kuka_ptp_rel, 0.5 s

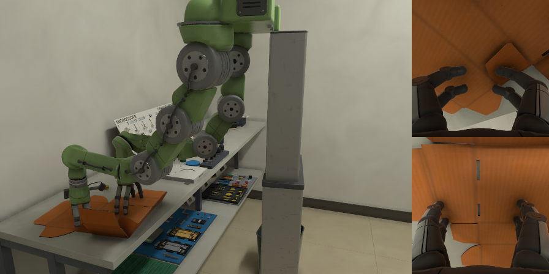R joints -15 3 19 76 138 121 61, 480 -91 14, 1 0 -100, -4 100 0, 126, tips 18 -74 147, 18 74 146, -18 74 147, -18 -74 146. L joints -11 28 -4 70 150 105 109, 583 81 16, 11 -8 -99, -64 75 -13, 47, tips 18 32 132, 18 -31 131, -18 -30 130, -18 30 131. Torso joints 740. Base. Camera -128 992 596, 25 -94 -25, -97 -25 -2

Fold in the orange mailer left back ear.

R: PTP_REL {A1 -0.03, A2 -0.32, A3 0.65, A4 0.43, A5 -0.64, A6 1.16, A7 -0.61}
R: GRIP(104.5)
R: SET_thumb({thumb_x 0.1, thumb_y -1.0, thumb_z -0.1})
L: PTP_REL {A1 0.06, A2 -0.09, A3 0.06, A4 -0.10, A5 0.09, A6 -0.18, A7 0.02}
L: GRIP(43.7)
L: SET_thumb({thumb_x -0.2, thumb_y -2.4, thumb_z -1.5})
